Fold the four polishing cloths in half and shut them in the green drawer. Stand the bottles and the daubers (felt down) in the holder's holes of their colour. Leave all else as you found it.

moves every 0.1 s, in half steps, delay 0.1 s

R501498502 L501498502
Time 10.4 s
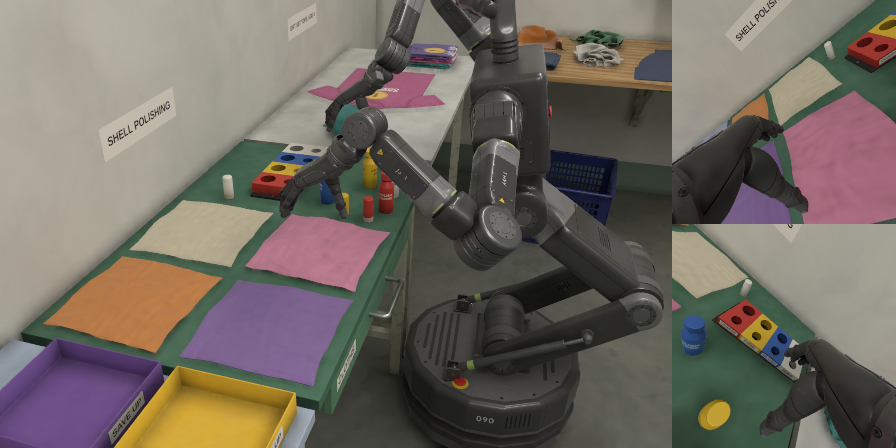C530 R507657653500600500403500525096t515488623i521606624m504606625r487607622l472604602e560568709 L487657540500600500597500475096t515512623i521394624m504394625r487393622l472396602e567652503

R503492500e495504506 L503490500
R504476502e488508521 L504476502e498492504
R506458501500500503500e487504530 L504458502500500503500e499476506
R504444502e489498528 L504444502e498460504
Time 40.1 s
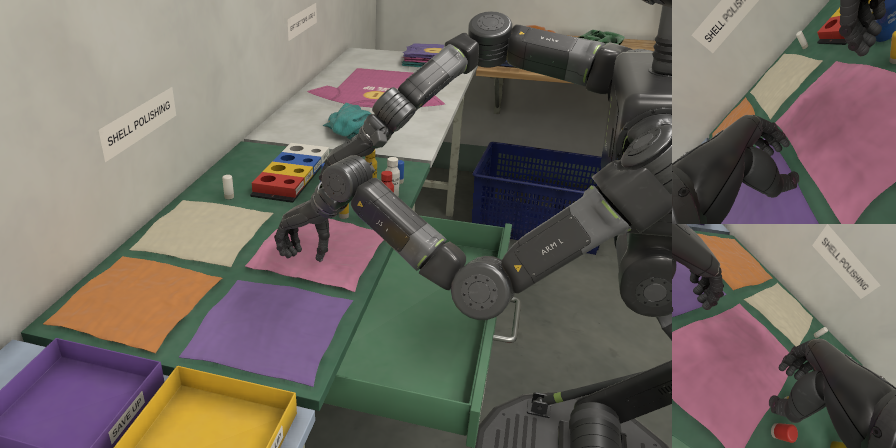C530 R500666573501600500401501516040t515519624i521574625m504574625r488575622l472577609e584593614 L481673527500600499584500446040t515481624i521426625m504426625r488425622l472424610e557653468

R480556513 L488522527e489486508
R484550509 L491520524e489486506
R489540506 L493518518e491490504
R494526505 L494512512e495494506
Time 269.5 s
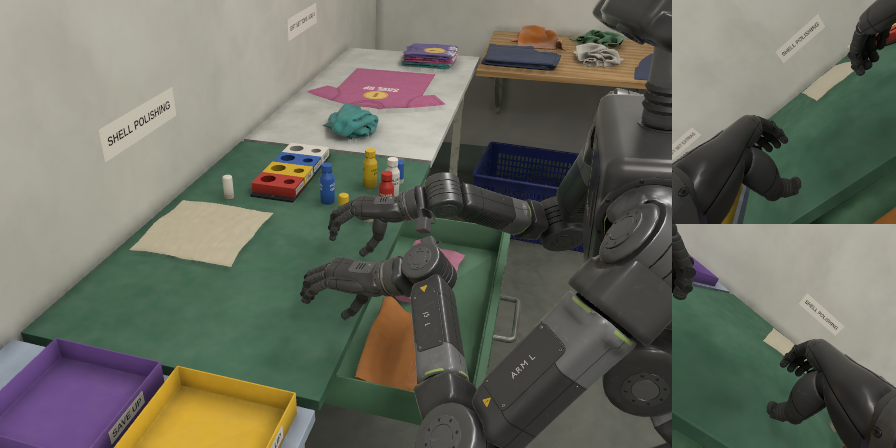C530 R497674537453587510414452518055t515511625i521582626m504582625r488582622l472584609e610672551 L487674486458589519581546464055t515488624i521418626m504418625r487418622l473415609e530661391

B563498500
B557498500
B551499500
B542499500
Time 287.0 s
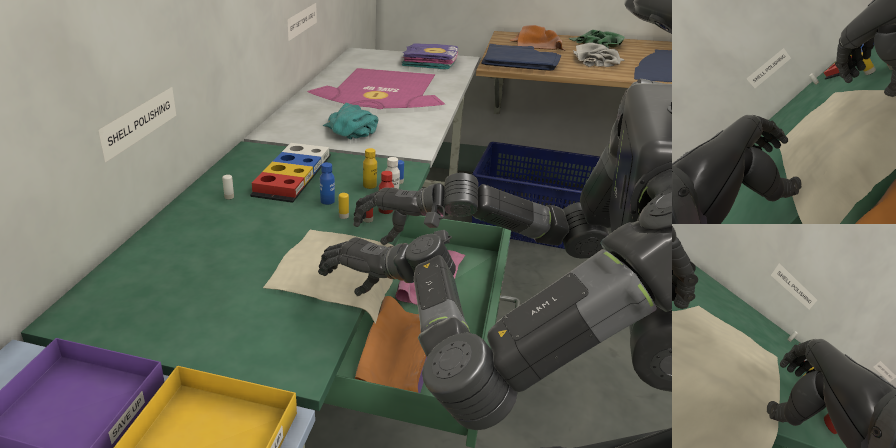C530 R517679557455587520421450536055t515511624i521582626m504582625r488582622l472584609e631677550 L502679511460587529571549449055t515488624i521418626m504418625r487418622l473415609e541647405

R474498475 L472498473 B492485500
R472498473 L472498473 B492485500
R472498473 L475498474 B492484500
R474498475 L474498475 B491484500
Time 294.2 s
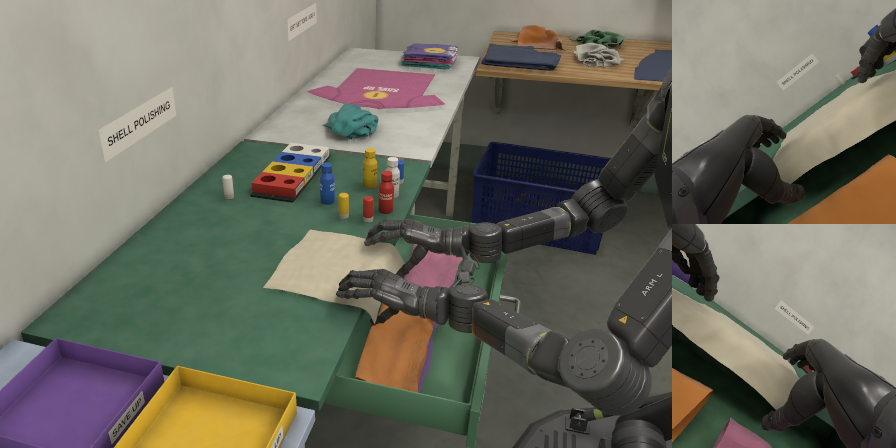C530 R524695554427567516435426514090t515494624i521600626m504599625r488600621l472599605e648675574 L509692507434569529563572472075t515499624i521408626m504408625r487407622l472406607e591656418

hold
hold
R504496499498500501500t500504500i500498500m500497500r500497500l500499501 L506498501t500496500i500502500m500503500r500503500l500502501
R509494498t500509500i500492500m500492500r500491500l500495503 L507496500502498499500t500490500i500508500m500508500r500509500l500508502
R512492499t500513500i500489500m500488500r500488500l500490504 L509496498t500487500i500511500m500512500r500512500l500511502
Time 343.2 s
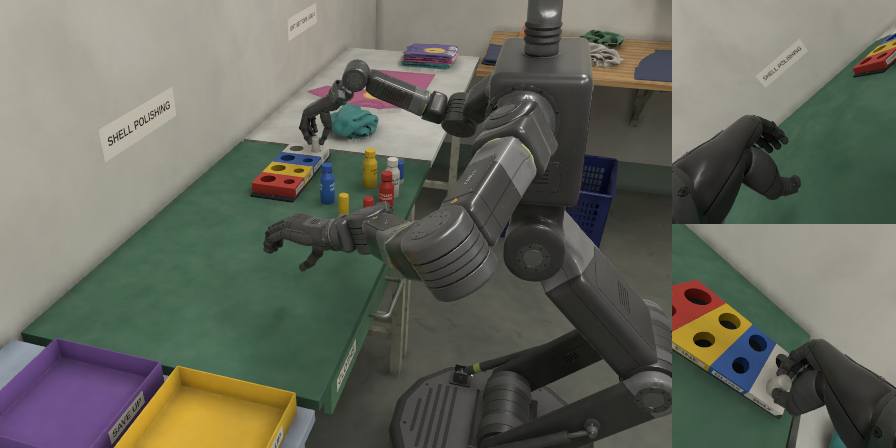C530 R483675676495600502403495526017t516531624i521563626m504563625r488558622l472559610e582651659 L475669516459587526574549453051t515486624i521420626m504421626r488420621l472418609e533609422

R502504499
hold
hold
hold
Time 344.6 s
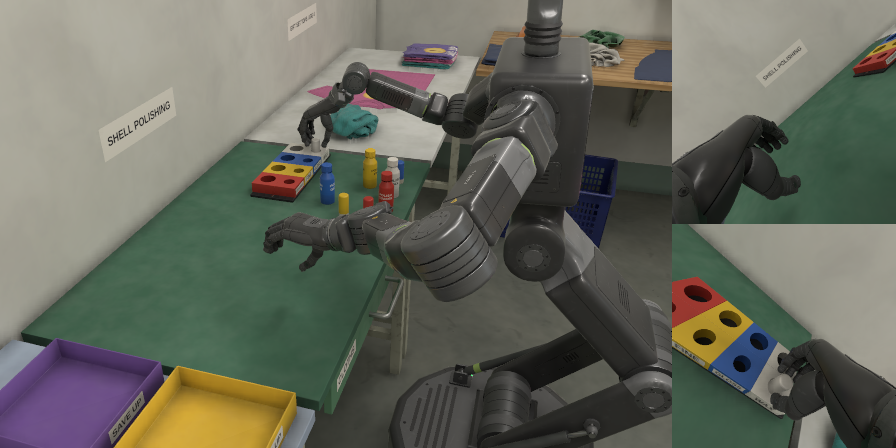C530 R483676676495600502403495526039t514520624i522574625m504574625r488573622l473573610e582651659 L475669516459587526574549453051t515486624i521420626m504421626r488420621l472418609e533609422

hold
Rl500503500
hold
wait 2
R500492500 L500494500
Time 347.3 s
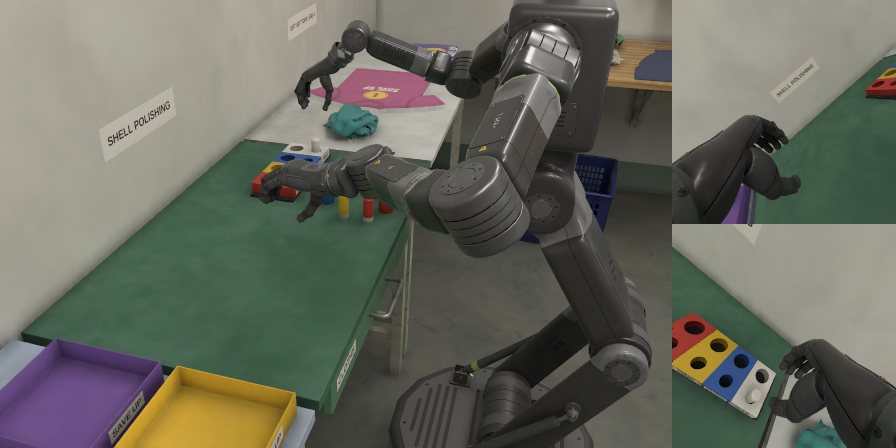C530 R484649675496600502403495526044t514517624i521576625m504577625r488577622l473579609e584623656 L475641516459587526574549453051t515486624i521420626m504421626r488420621l472418609e541592421

R551504482499502498500
R562506479499504498500
R566508475
R569508476499504498500
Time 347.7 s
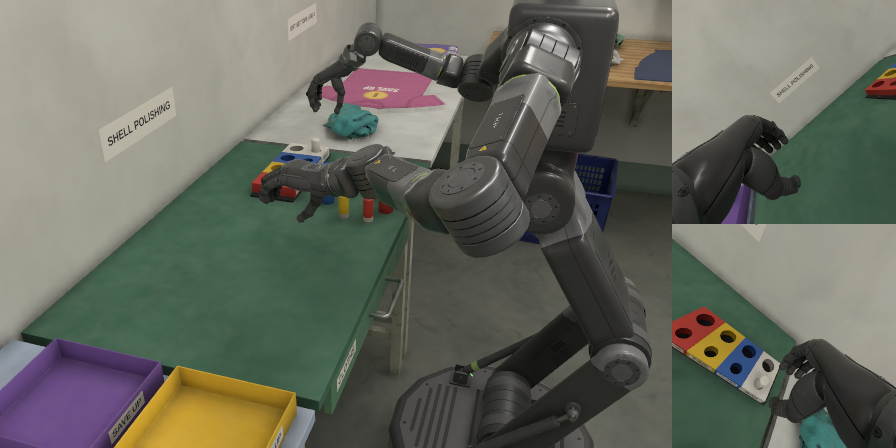C530 R494650672496600502404496528044t514517624i521576625m504577625r488577622l473579609e595626657 L475641516459587526574549453051t515486624i521420626m504421626r488420621l472418609e541591421

R566508475
R566510475499502498500
R566510475499504498500
R565510474
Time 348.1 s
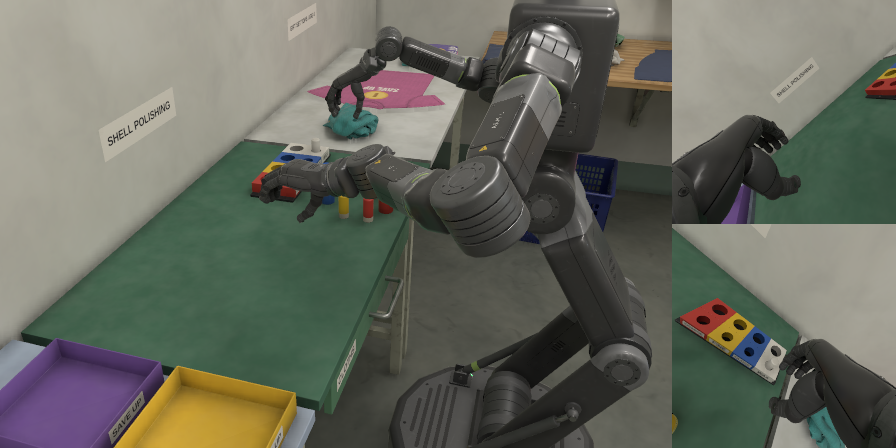C530 R507652667496600501405496530044t514517624i521576625m504577625r488577622l473579609e608628658 L475641516459587526574549453051t515486624i521420626m504421626r488420621l472418609e541591421

R562512469499506498500
R557516463500508500500
R553518458500510500500
R551520455500510500500
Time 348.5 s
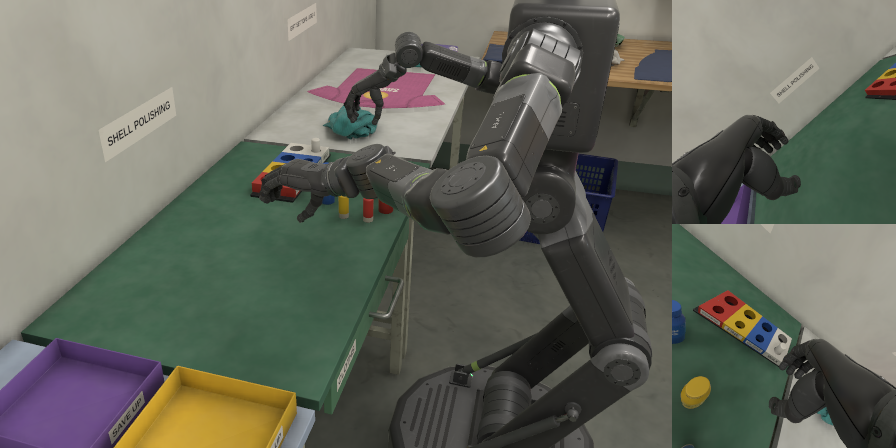C530 R519655660496600502406496534044t514517624i521576625m504577625r488577622l473579609e620630655 L475641516458587526574549453051t515486624i521420626m504421626r488420621l472418609e541591421

R551520455499512498500
R550520453499512498500
R550520453499512498500
R550522453500510500500
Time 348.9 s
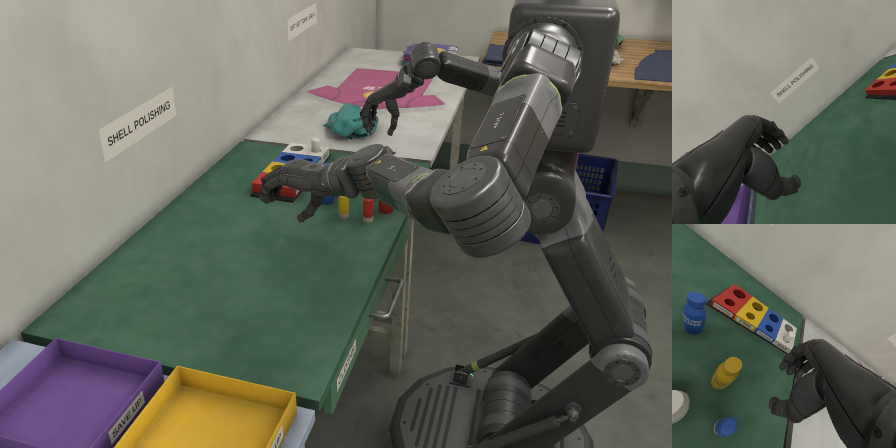C530 R529659651497600501409497541044t514517624i521576625m504577625r488577622l473579609e629633649 L475641516458587526574549453051t515486624i521420626m504421626r488420621l472418609e541591421

R548524457500510500500
R540528463500510500500
R527532470499510498500
R514530479
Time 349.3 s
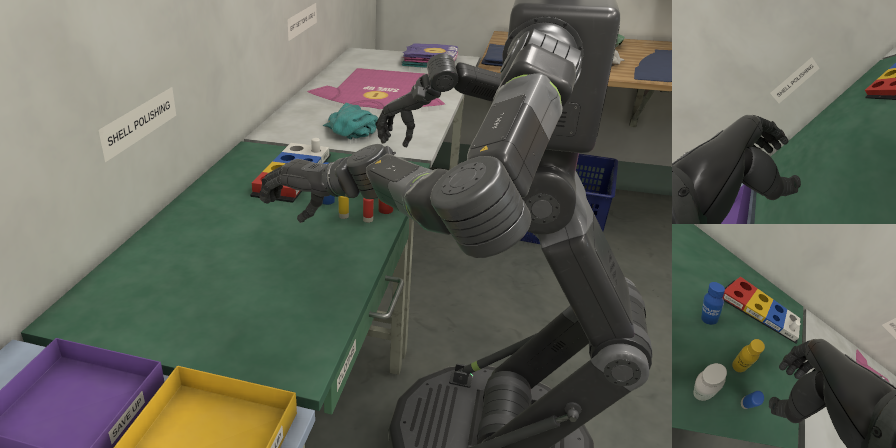C530 R537664643497600502412496548044t514517624i521576625m504577625r488577622l473579609e637635641 L475641516458587526574549453051t515486624i521420626m504421626r488420621l472418609e541591421

R508526487500504500500
R504524495
R502526499
R498528501
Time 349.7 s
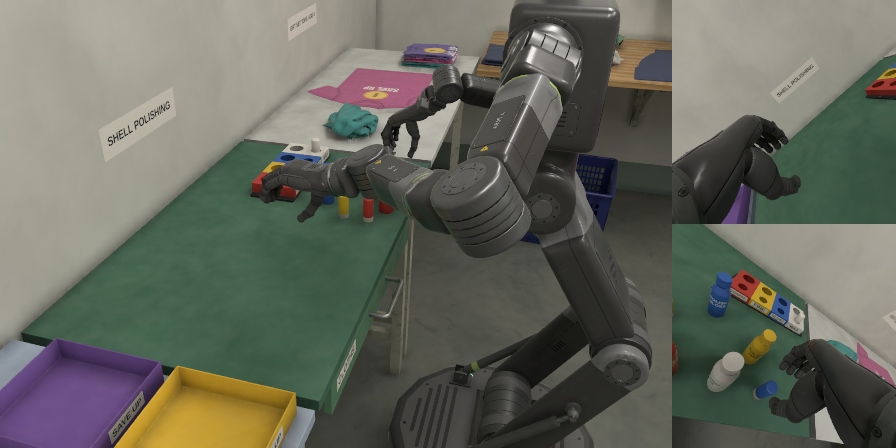C530 R539669640497600502413496550044t514517624i521576625m504577625r488577622l473579609e639637638 L475641516458587526574549453051t515486624i521420626m504421626r488420621l472418609e541591421

R498530501
R498528501
R500526500 L498500501
R498522501
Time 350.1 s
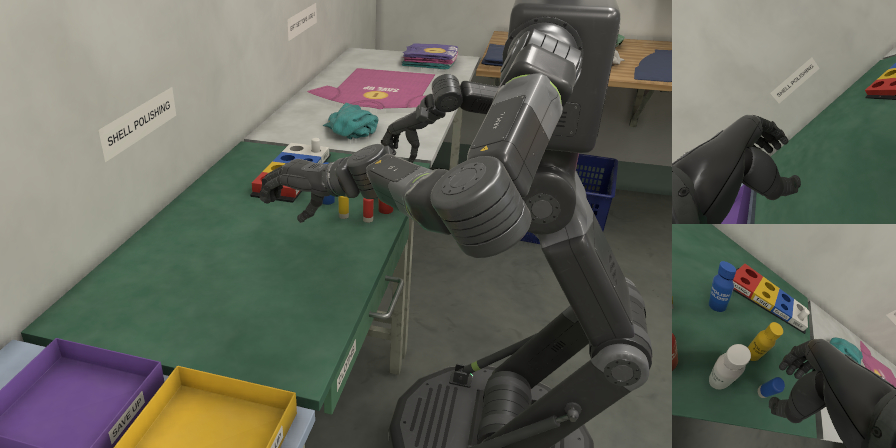C530 R539675640497600502413496550044t514517624i521576625m504577625r488577622l473579609e640637636 L475641516458587526574549453051t515486624i521420626m504421626r488420621l472418609e541591421

R500516503
hold
hold
R498500501
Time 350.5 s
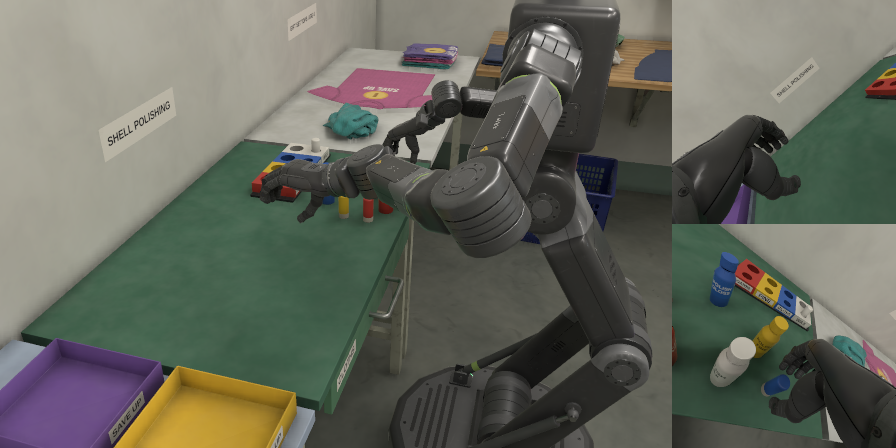C530 R539678641497600502413496550044t514517624i521576625m504577625r488577622l473579609e640638635 L475641516458587526574549453051t515486624i521420626m504421626r488420621l472418609e541592421

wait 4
R497500502
hold
hold
hold
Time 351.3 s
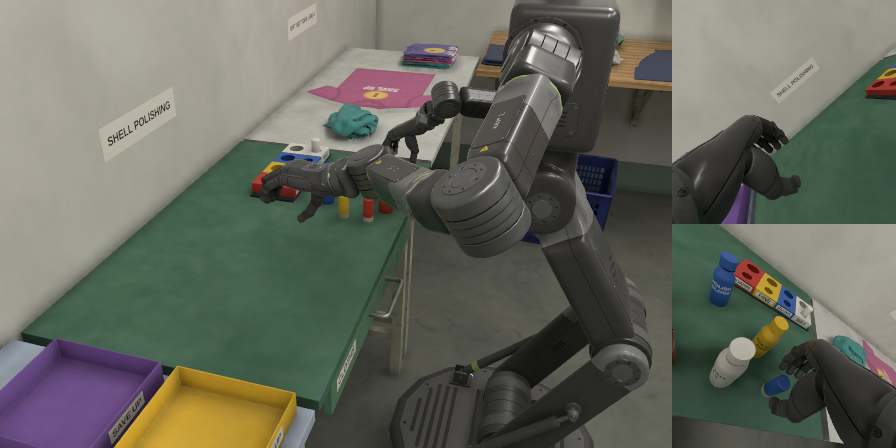C530 R539678641497600502413496550044t514517624i521576625m504577625r488577622l473579609e640638635 L475641516458587526574549453051t515486624i521420626m504421626r488420621l472418609e541592421

Rt501503500i500497500m500497500r500497500l500498500
Rt501508500i500492500m500491500r500491500l500493500
Rt500512500i500488500m500488500r500488500l500489500
Rt500511500i500488500m500488500r500488500l500489500
Rt500505500i500495500m500494500r500494500l500495500
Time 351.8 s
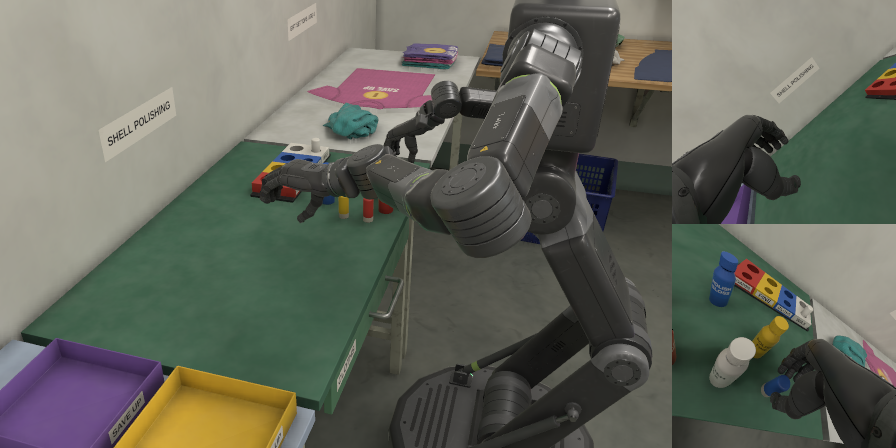C530 R539678641497600502413496550022t515528624i521565626m504565626r488565622l473568609e640638635 L475641516458587526574549453051t515486624i521420626m504421626r488420621l472418609e541592421

Rt500499500m500496500r500497500l500496500
Rt501504499i500497499m500500499r500496500l500494500
Rt501510497i500494498m500499498
Rt501514496i500493498m500498499
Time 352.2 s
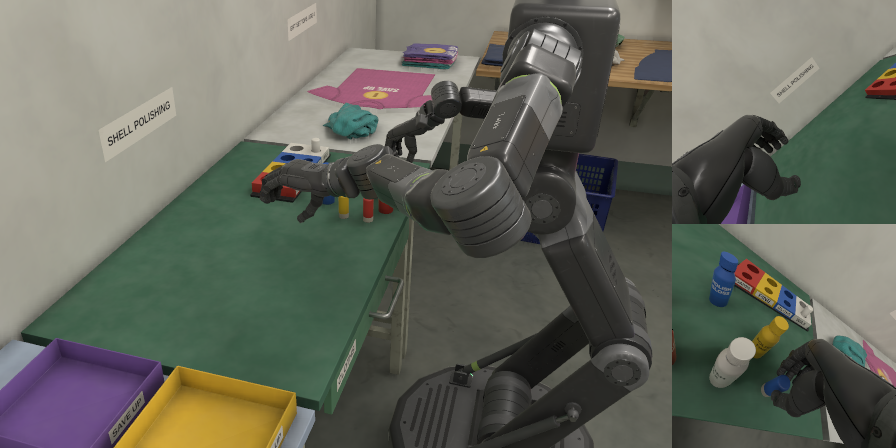C530 R539678641497600502413496550019t515529624i521563625m504563625r488560622l473562610e640638635 L475641516458587526574549453051t515486624i521420626m504421626r488420621l472418609e541592421

Rm500497499
Ri499492498m500496499r500498500l500499500
Ri499491498l500499500
hold
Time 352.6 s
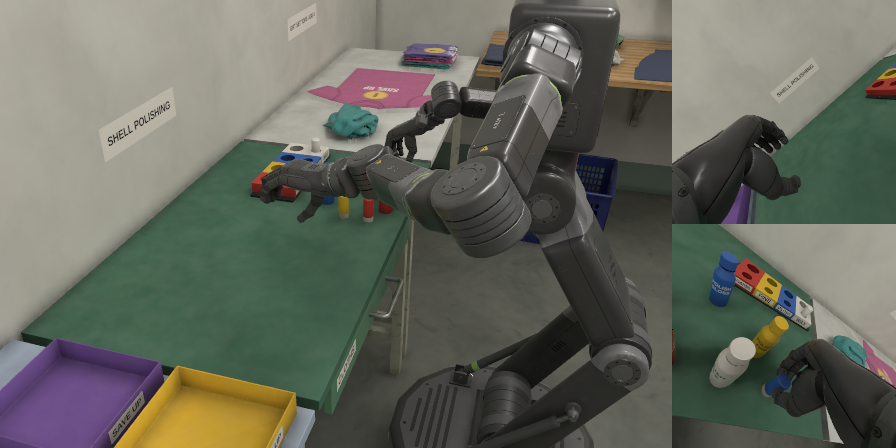C530 R539678641497600502413496550018t515530624i521564626m504563625r488558622l473560609e640638635 L475641516458587526574549453051t515486624i521420626m504421626r488420621l472418609e541592421

Rt501512497m500496499l500499500
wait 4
R500490503
R498480504
R496466508
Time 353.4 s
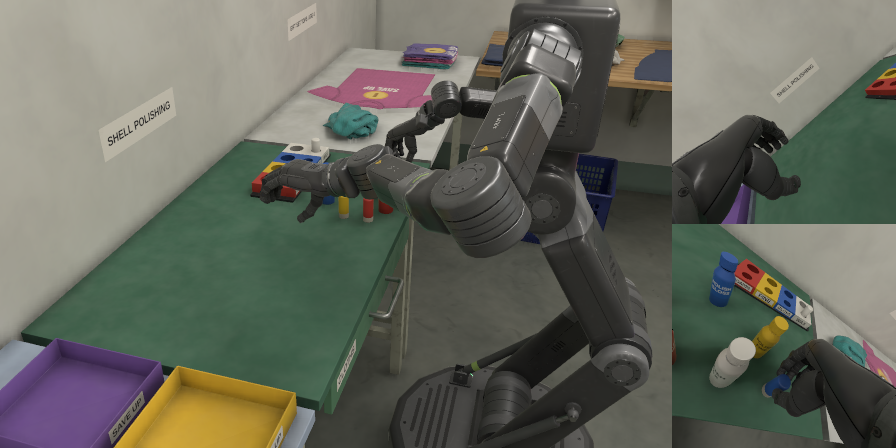C530 R539677641497600502413496550018t515530624i521563626m504563625r488557622l473559609e640637636 L475641516458587526574549453051t515486624i521420626m504421626r488420621l472418609e541592421

R490462510500500503500
R479460518500498503500
R468464524500494503500
R462468529498492501500
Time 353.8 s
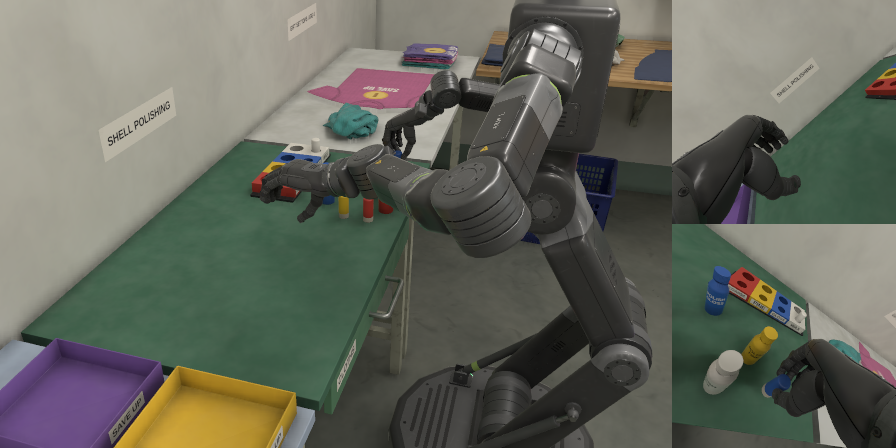C530 R536669643495600502413495549018t515530624i521563626m504563625r488557622l473559609e636637640 L475641516458587526574549453051t515486624i521420626m504421626r488420621l472418609e541592421

R457470529498492501500
R453474527500492503500
R451480524501492502500
R447488519500492500500
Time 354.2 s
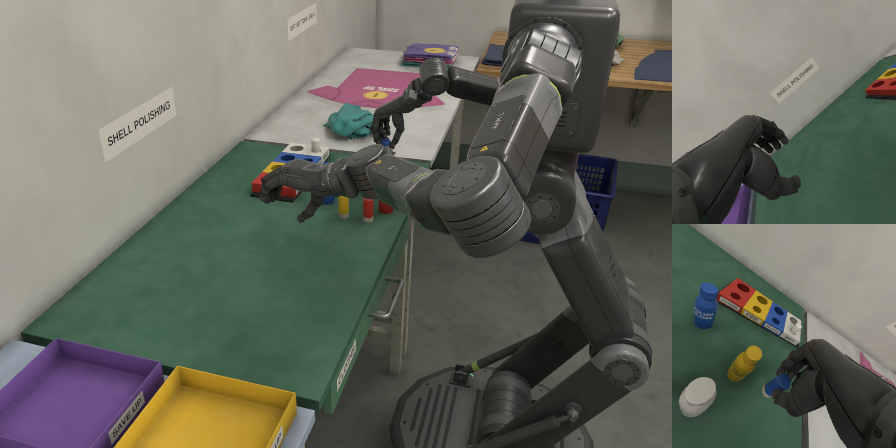C530 R528664648494600501411494544018t515530624i521563626m504563625r488557622l473559609e628635646 L475641516458587526574549453051t515486624i521420626m504421626r488420621l472418609e541592421

R445490516500494500500
R443492517500494500500
R442494516500492500500
R443494517500492500500
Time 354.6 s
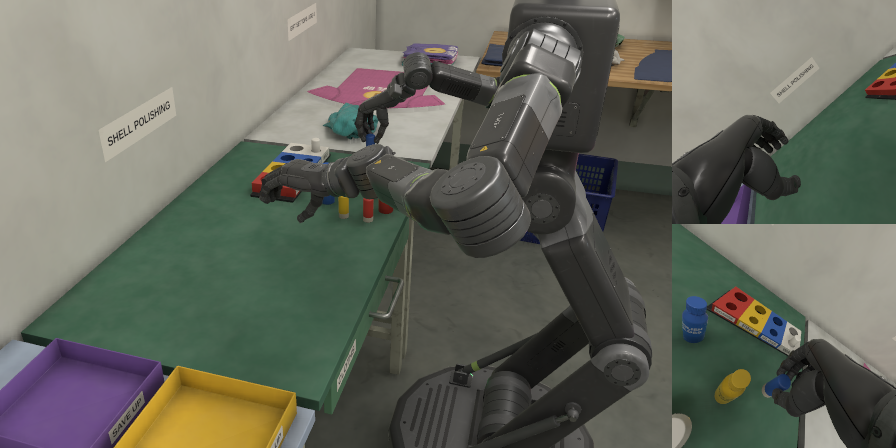C530 R517662652494600501409495540018t515530624i521563626m504563625r488557622l473559609e617635649 L475641516458587526574549453051t515486624i521420626m504421626r488420621l472418609e541592421

R444496515500492503500
R444496515500494503500
R444496515500494500500
R442496513500494500500
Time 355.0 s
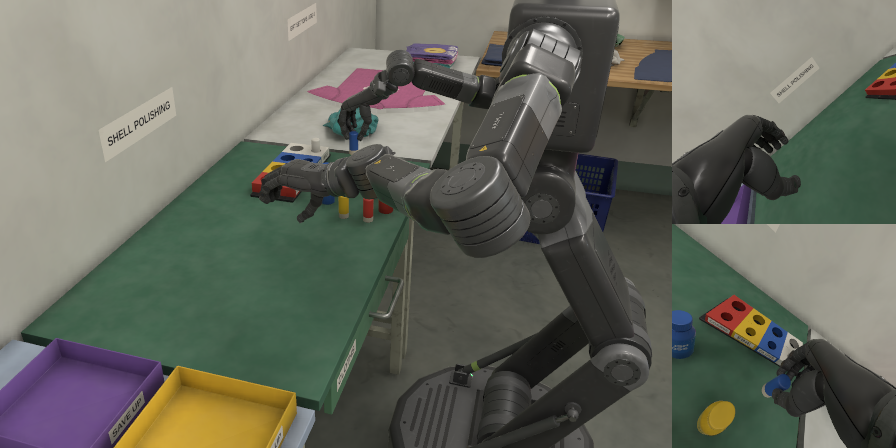C530 R506662655494600500407494536018t515530624i521563626m504563625r488557622l473559609e607635650 L475641516458587526574549453051t515486624i521420626m504421626r488420621l472418609e541592421

R443500510500494500500
R442502509501494502500
R443502510501494502500i500490497
R443502510500494500500
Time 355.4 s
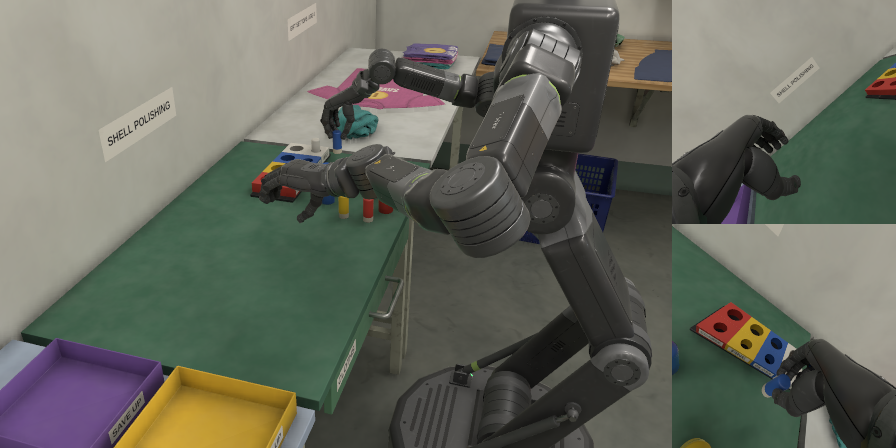C530 R495662657494600500405494532018t515530624i521563626m504563625r488557622l473559609e596634649 L475641516458587526574549453051t515486624i521420626m504421626r488420621l472418609e541592421

R443504510500494500500
R444506509500494500500
R449508508501494502500
R456514508501496502500
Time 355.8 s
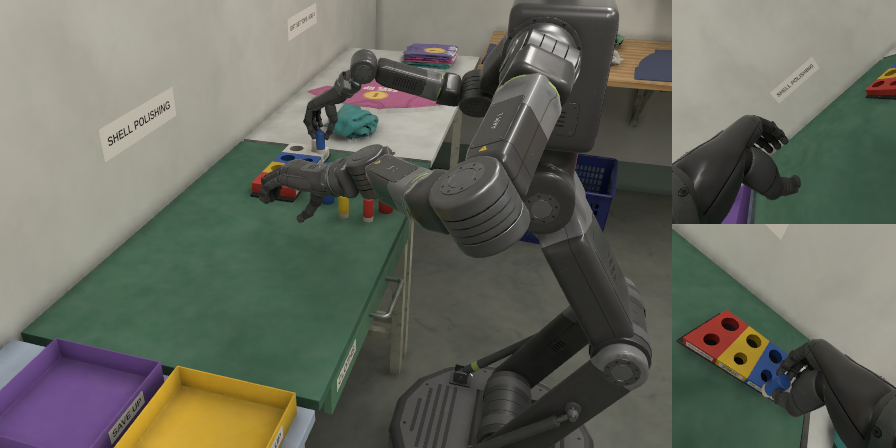C530 R484663659495600500404495528018t515530624i521563626m504562625r488557622l473559609e585632648 L475641516459587526574549453051t515486624i521420626m504421626r488420621l472418609e541592421

R466520505500496503500
R479522506
R488516504500498500500
R494510502500498500500
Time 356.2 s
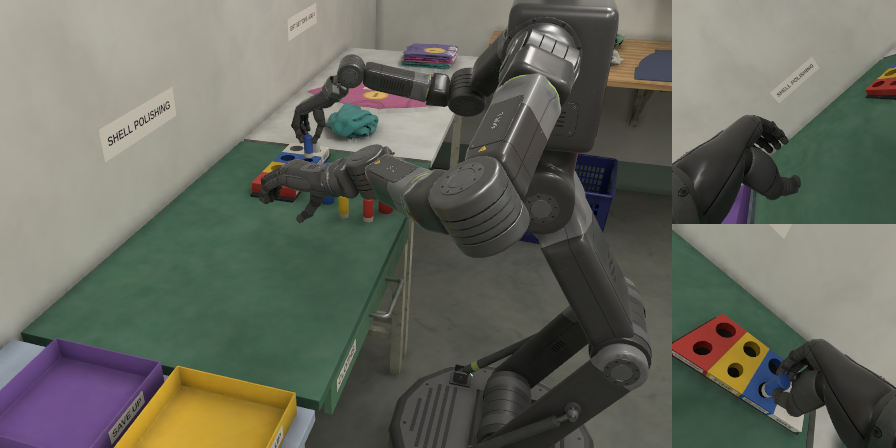C530 R477667660494600500403494525018t515530624i521563626m504562625r488557622l473559609e581631646 L475641516459587526574549453051t515486624i521420626m504421626r488420621l472418609e541592421

R498502501
hold
hold
hold
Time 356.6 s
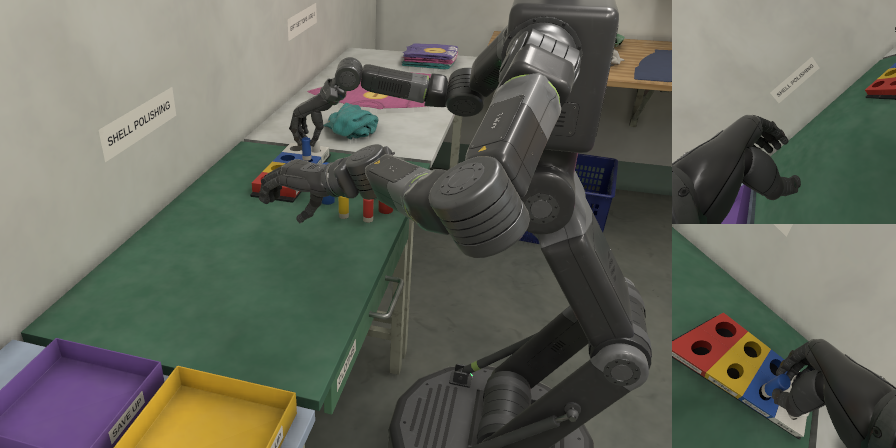C530 R477668660494600500403494524018t515530624i521563626m504562625r488557622l473559609e581631646 L475641516459587526574549453051t515486624i521420626m504421626r488420621l472418609e541592421

hold
hold
R503498500
hold
R504498502
hold
R503498500
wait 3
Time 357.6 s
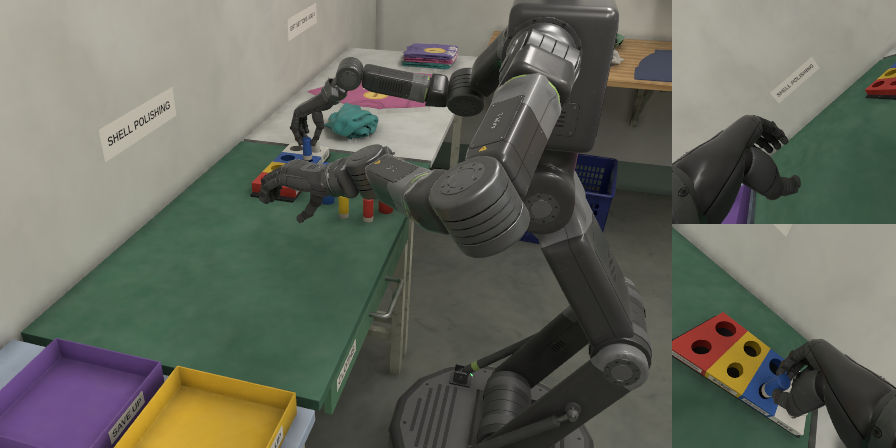C530 R477668660494600500403494524018t515530624i521563626m504562625r488557622l473559609e581631647 L475641516459587526574549453051t515486624i521420626m504421626r488420621l472418609e541592421

R503500500
R503502500
R501504502
R501504502
R500506500
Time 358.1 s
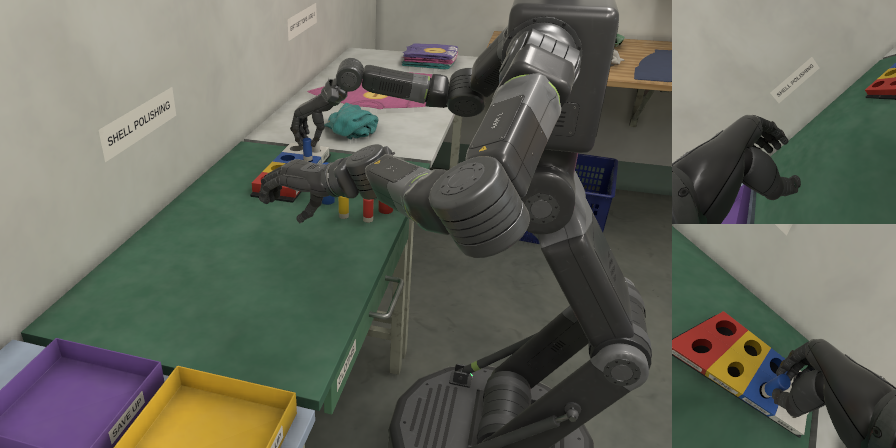C530 R477669660494600500403494524018t515530624i521563626m504562625r488557622l473559609e581631646 L475641516459587526574549453051t515486624i521420626m504421626r488420621l472418609e541592421

R502506499
R503508500
R503510500
R501514502
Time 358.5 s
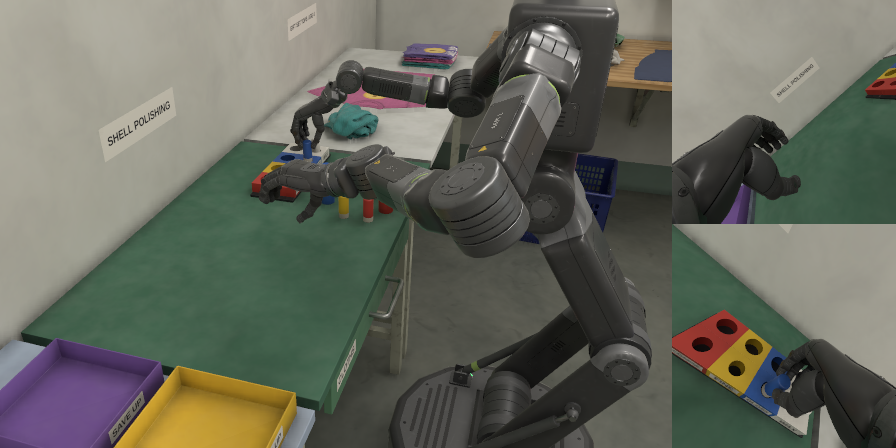C530 R477671660494600500403494524018t515530624i521563626m504562625r488557622l473559609e581632646 L475641516459587526574549453051t515486624i521420626m504421626r488420621l472418609e541592421

R500516500
R501514502
R502512499
R503510500
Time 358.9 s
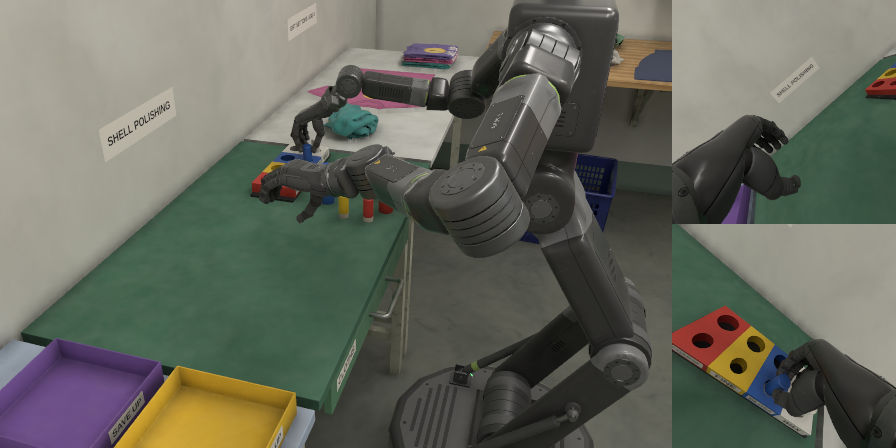C530 R477674660494600500403494524018t515530624i521563626m504562625r488557622l473559609e581632645 L475641516459587526574549453051t515486624i521420626m504421626r488420621l472418609e541592421

R502510499
R501506502
R500502500t502512497i499489496m501497499
hold
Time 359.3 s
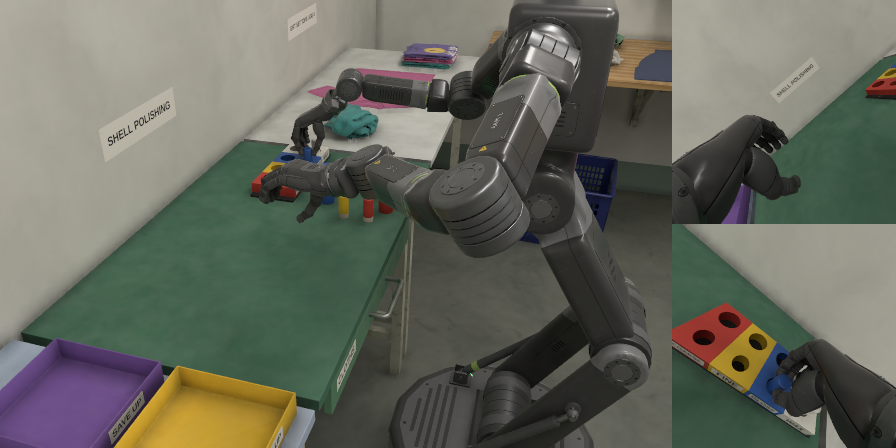C530 R477676660494600500403494524018t515530624i521563626m504562625r488557622l473559609e581633645 L475641516459587526574549453051t515486624i521420626m504421626r488420621l472418609e541592421

hold
Rt501506499i499495499m500498500
Rt500501500i500501500m499500500
Rt500499500m499501500r500501500l500501500
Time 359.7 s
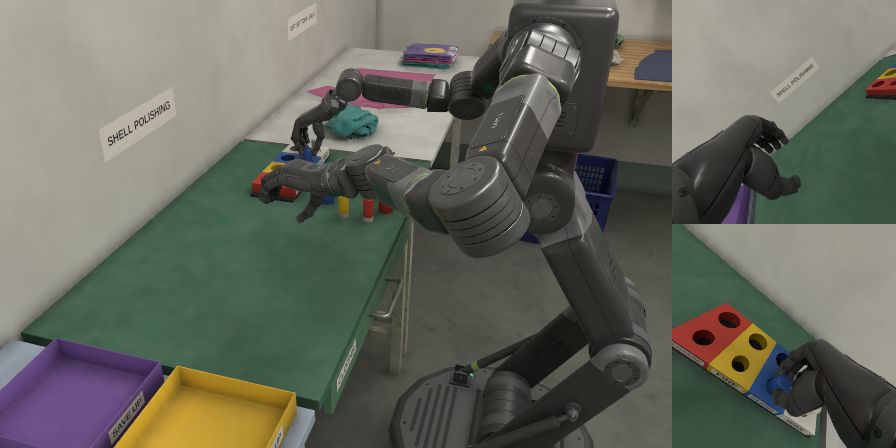C530 R477675660494600500403494524019t515529624i521563626m504562626r488557622l473559609e581632645 L475641516459587526574549453051t515486624i521420626m504421626r488420621l472418609e541592421

Ri500502500m500502500r500502500l500502500
Rt500498500i500502500m500503500r500503500l500503500
Rt500498500i500503500m500503500r500504500l500504500
Rt500492500i500509500m500509500r500513500l500512500
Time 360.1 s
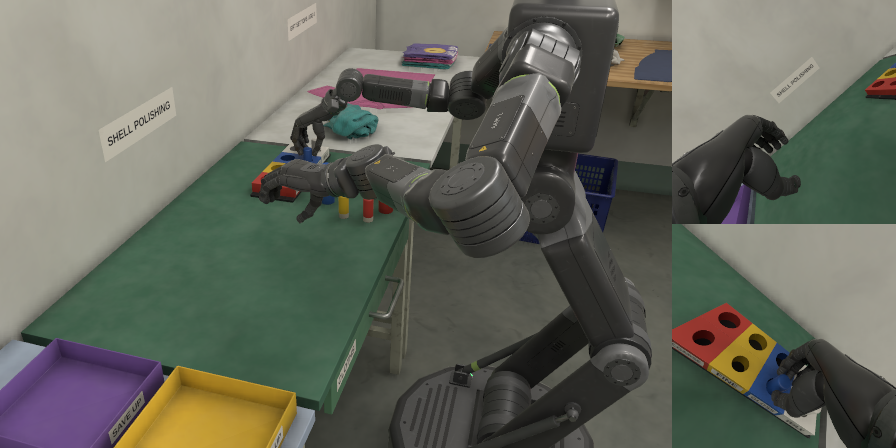C530 R477675660494600500403494524024t514527624i521566626m504565626r488560622l473562609e581632645 L475641516459587526574549453051t515486624i521420626m504421626r488420621l472418609e541592421

Rt500492500i500510500m500510500r500511500l500512500
Ri500507500r500510500l500511500
Rr500507500l500507500
Rt501498500
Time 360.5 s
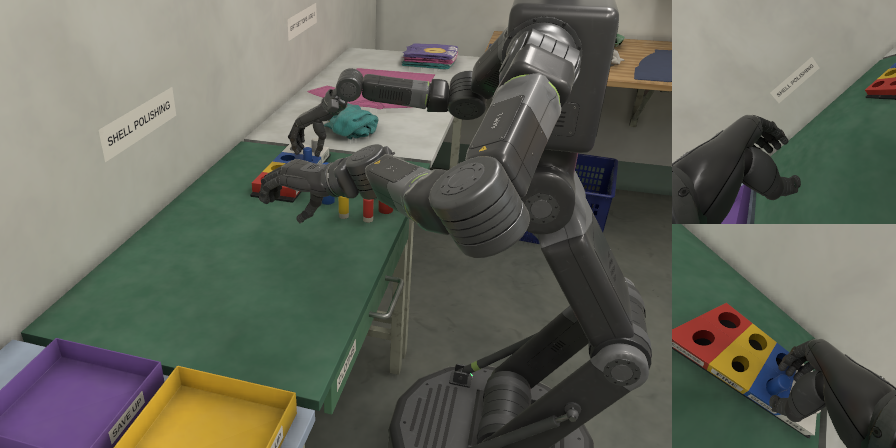C530 R477675660494600500403494524041t514519624i521575626m504575626r488573622l473576610e581632645 L475641516459587526574549453051t515486624i521420626m504421626r488420621l472418609e541592421

hold
hold
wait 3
R501486502
R501470502
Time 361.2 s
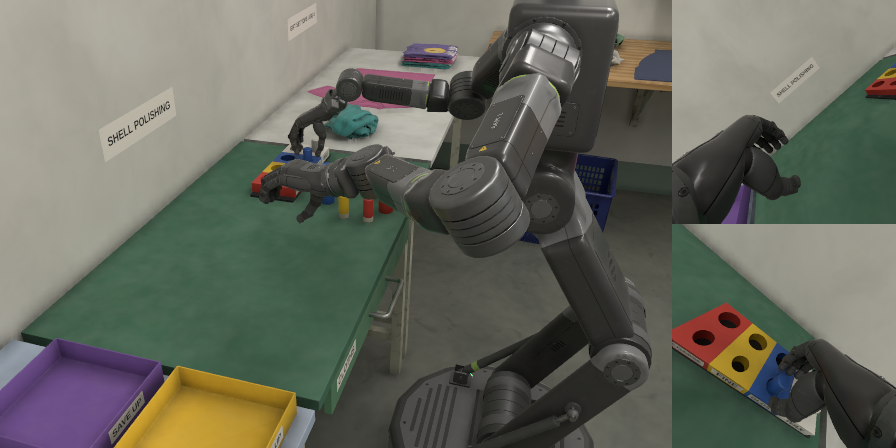C530 R477675660494600500403494524042t515518624i521575626m504575626r488576622l473578610e581632645 L475641516459587526574549453051t515486624i521420626m504421626r488420621l472418609e541592421

R502450499
R502442493
R504442479500494500500
R507446462503488500500
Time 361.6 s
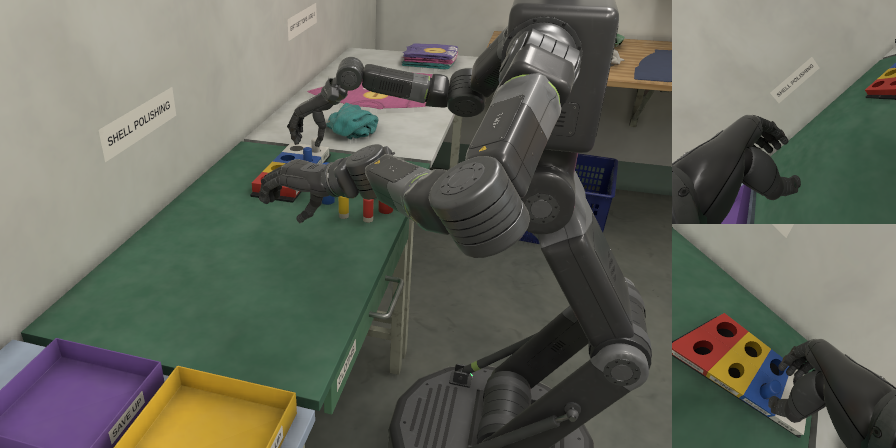C530 R477665658493600500403494524042t515518624i521575626m504575626r488576622l473578610e581631647 L475641516459587526574549453051t515486624i521420626m504421626r488420621l472418609e541592421

R508452447503484500500
R508458437503482500500
R511466432500480500500
R515474426500480500500
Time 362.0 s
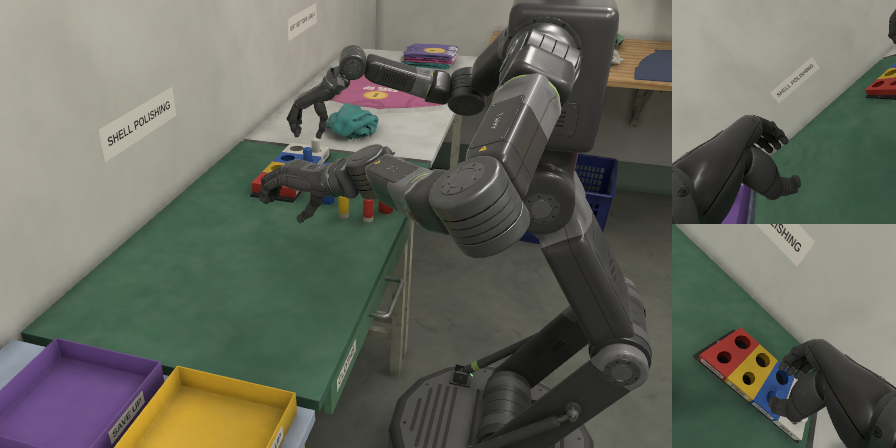C530 R479657647493600501401493512042t515518624i521575626m504575626r488576622l473578610e582631647 L475641516459587526574549453051t515486624i521420626m504421626r488420621l472418609e541592421

R518486427500480500500
R519492426500480500500
R519494426500480500500
R519494426500482500500
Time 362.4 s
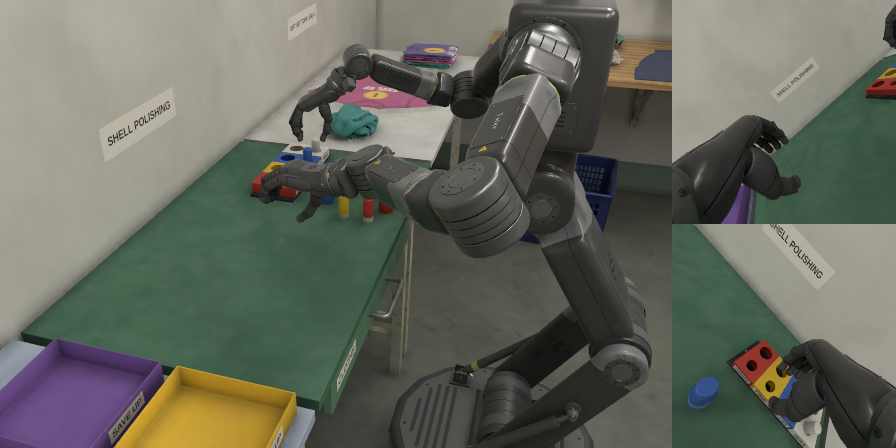C530 R482655632493600500400493498042t515518624i521575626m504575626r488576622l473578610e583633645 L475641516459587526574549453051t515486624i521420626m504421626r488420621l472418609e541592421

R519496426500482500500
R521496424499480498500
R521494424499480498500
R519494426498480501500
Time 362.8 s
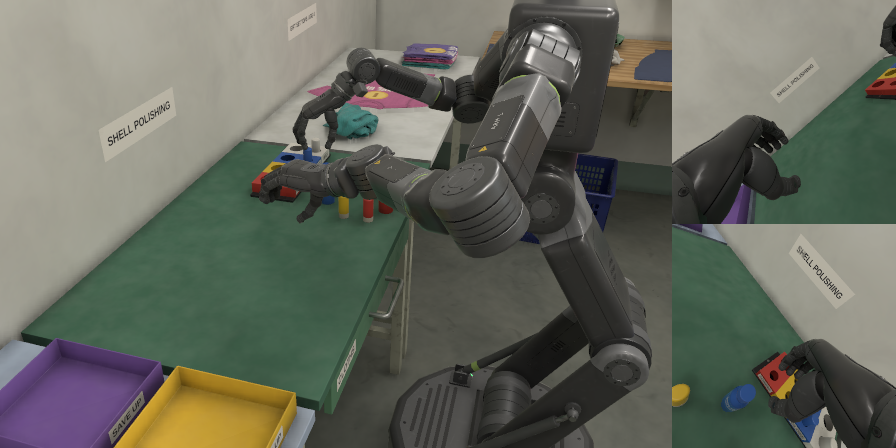C530 R486654617494600499401494486042t515518624i521575626m504575626r488576622l473578610e583635643 L475641516459587526574549453051t515486624i521420626m504421626r488420621l472418609e541592421

R523500428498480501500
R529506431500480500500
R537516440499482498500
R545524447500482500500
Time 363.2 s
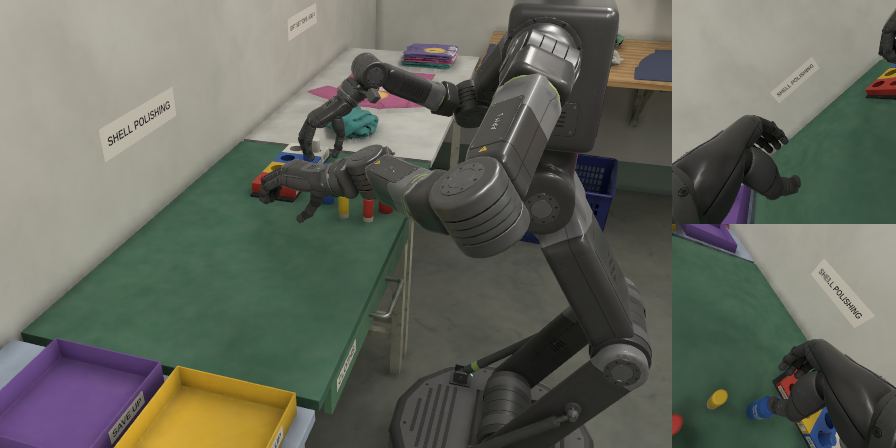C530 R491655604493600499404493473042t515518624i521575626m504575626r488576622l473578610e584637640 L475641516459587526574549453051t515486624i521420626m504421626r488420621l472418609e541592421

R550532453500482500500
R549534456500482500500
R539538468499484498500
R527542480497488500500
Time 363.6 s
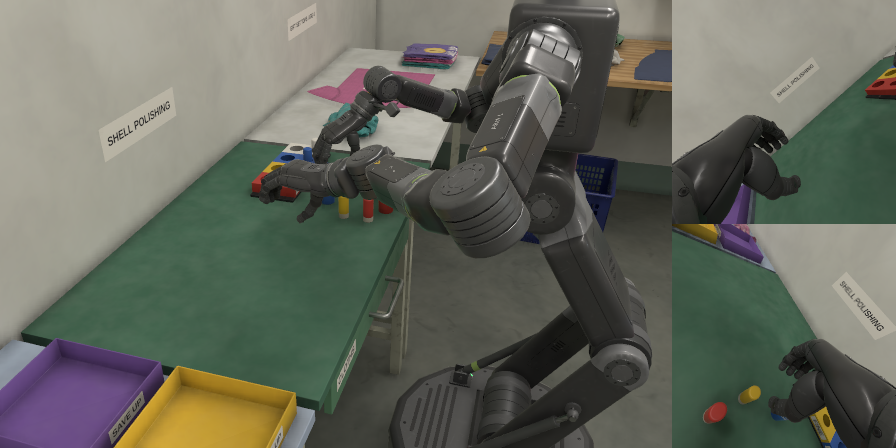C530 R500662595494600498408493462042t515518624i521575626m504575626r488576622l473578610e591640639 L475641516459587526574549453051t515486624i521420626m504421626r488420621l472418609e541592421

R514540492498492501500
R508534497500494500500
R501526502
R501526502
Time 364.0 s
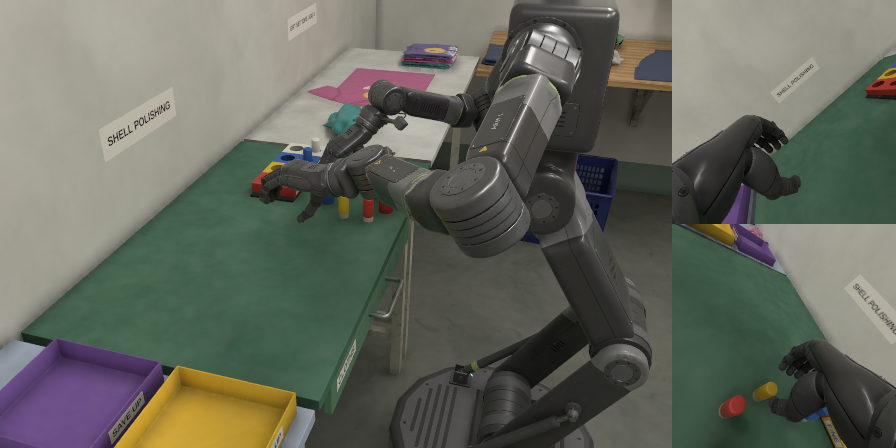C530 R502669593494600498410493458042t515518624i521575626m504575626r488576622l473578610e594641639 L475641516458587526574549453051t515486624i521420626m504421626r488420621l472418609e541592421

R501526502
R501528502
R500526503
R500526503
